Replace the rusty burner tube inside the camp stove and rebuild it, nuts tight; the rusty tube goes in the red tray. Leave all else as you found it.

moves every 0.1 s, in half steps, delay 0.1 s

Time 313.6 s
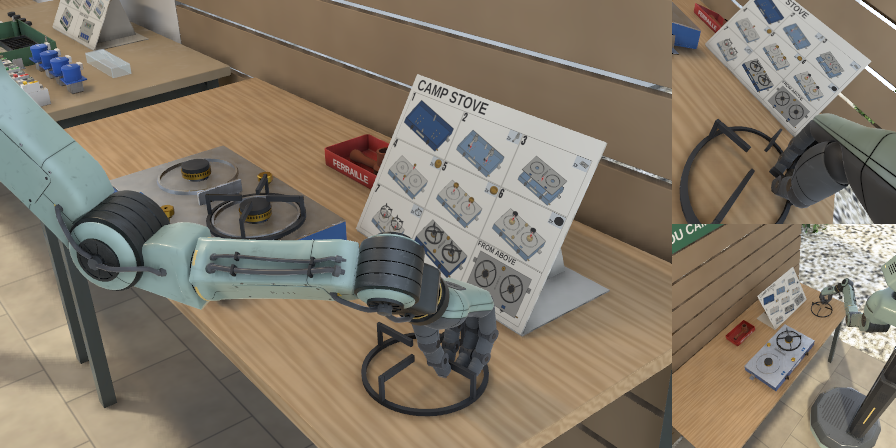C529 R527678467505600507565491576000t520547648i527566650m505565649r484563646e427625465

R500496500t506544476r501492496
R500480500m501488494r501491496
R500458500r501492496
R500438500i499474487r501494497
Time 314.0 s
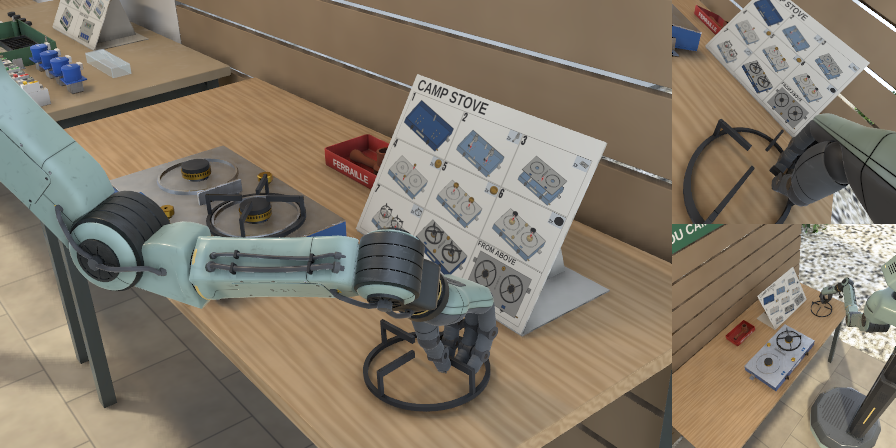C529 R527674467506600507565491576000t522548648i527568650m506564649r484559644e427625465

R500428500t504542477i499472486r501497499
R500436500
R500456500
R500478500
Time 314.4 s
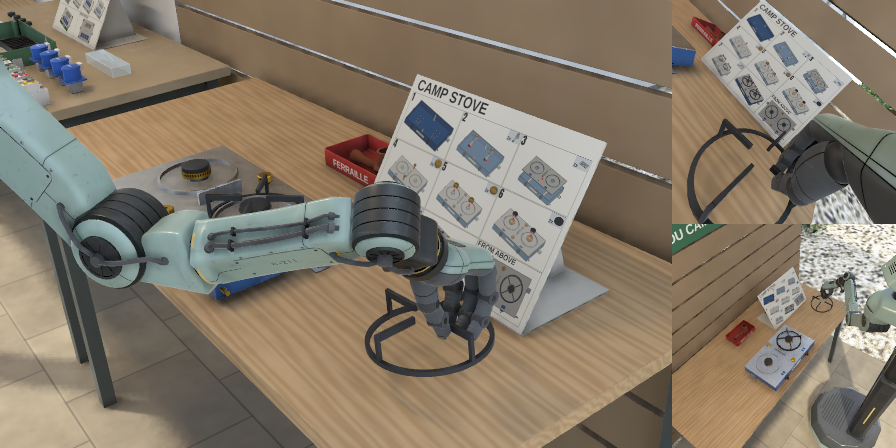C529 R527661467506600506565491576000t522548648i527568650m506564649r485559644e428624465

hold
hold
R487492519500496500500
R473486540503494501500
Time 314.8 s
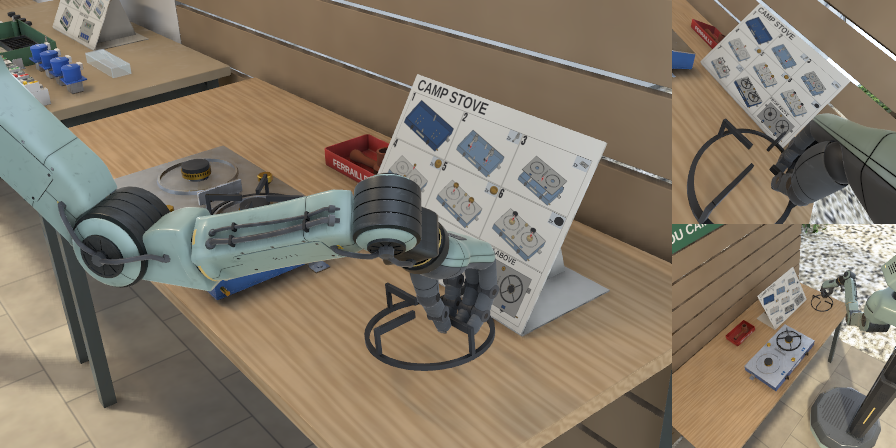C529 R526660468506600506564491577000t522548648i526568650m506564649r485559644e428624466

R459480562503490501500
R449474576501488502500t503542477m500490495
R444472586501488504500
R443470588503486503500
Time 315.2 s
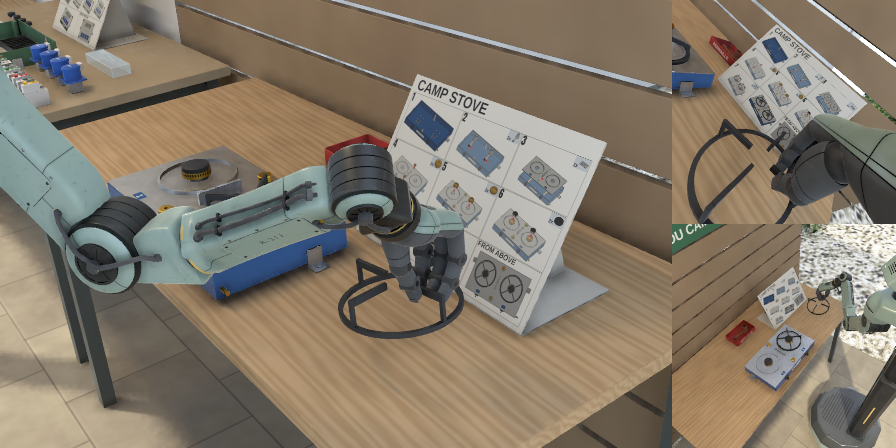C529 R515655484505600507558492581000t521548648i526568650m505564649r485559644e422631473

R443470588503486503500
R443470588503486503500
R443470588503486503500
R441472589503486503500
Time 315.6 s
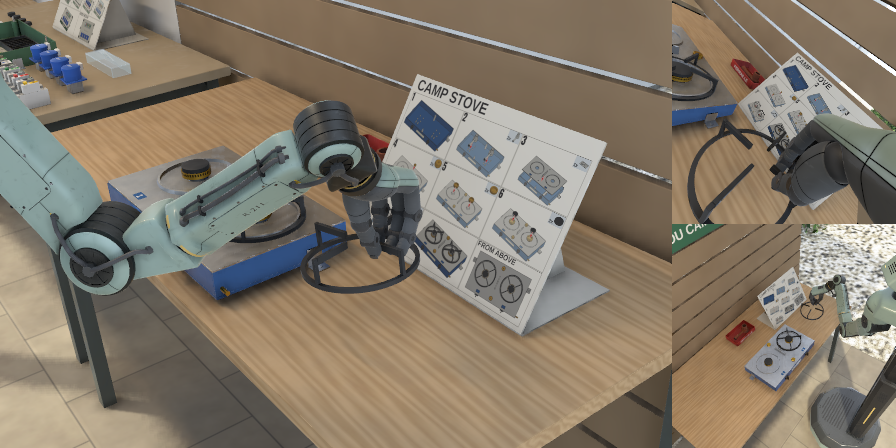C529 R503649504503600508549491587000t521548648i526568650m505564649r485559645e416636481

R441474589503486503500t502542477i499471485r500498499
R441476589503486503500
R442480591503484503500
R442488593503484503500
